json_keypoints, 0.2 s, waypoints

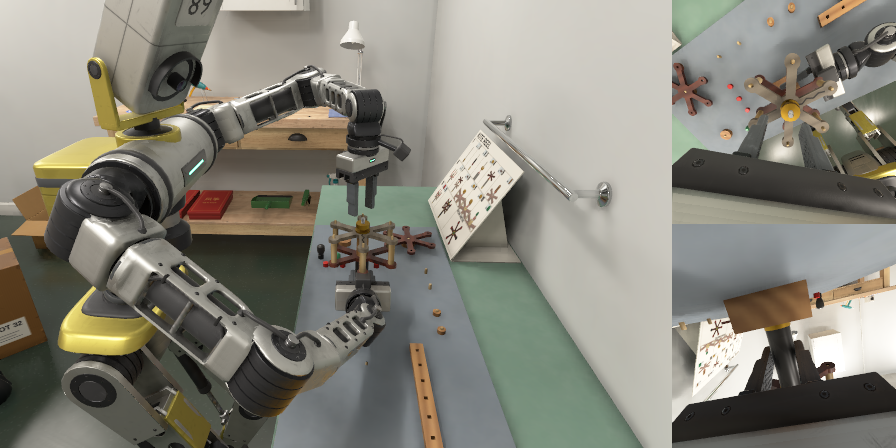R 411 116 844, 0 99 -14, -100 0 0, 29. L 407 130 1011, 0 1 -100, -67 -75 0, 44. Base. Camera 383 -717 1386, -3 90 -44, 100 3 0
{"right": {"points": [411.5, -2.9, 861.3, 435.8, 115.9, 844.1, 387.0, 115.8, 844.1]}, "left": {"points": [407.6, 129.0, 1131.4, 386.0, 105.9, 1011.3, 428.5, 153.6, 1011.5]}, "base": [0.0, 0.0, 0.000]}

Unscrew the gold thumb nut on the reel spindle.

{"right": {"points": [412.2, -3.6, 861.7, 421.6, 115.1, 844.1, 401.5, 115.0, 844.0]}, "left": {"points": [410.6, 116.5, 1131.4, 385.7, 97.2, 1011.3, 435.2, 137.6, 1011.5]}}
